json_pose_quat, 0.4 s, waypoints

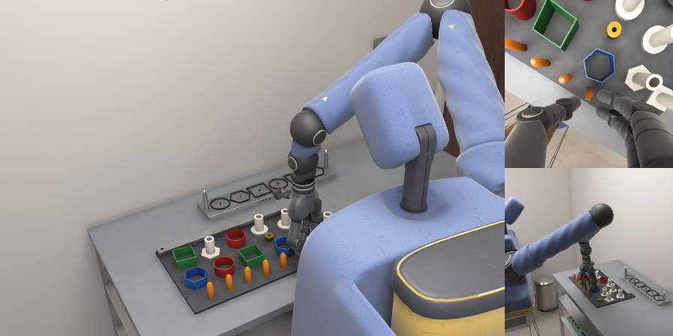R 543 -38 871, 0 1 -100, 61 -79 0, 26, tips 0 -25 177, 15 24 178, -15 24 178. Base. Camera -563 487 1822, 82 -29 -50, -36 -93 -6
{"arm": {"position": [0.543, -0.038, 0.871], "rotation": [0.004, -0.947, -0.322, -0.003], "gripper": 0.026, "thumb": [0.000, -0.025, 0.177], "index": [0.015, 0.024, 0.178], "middle": [-0.015, 0.024, 0.178]}, "base": [0.000, 0.000, 0.000]}

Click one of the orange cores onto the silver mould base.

{"arm": {"position": [0.543, -0.037, 0.850], "rotation": [0.004, -0.948, -0.318, -0.003], "gripper": 0.012, "thumb": [0.000, -0.017, 0.177], "index": [0.015, 0.015, 0.178], "middle": [-0.015, 0.015, 0.178]}}
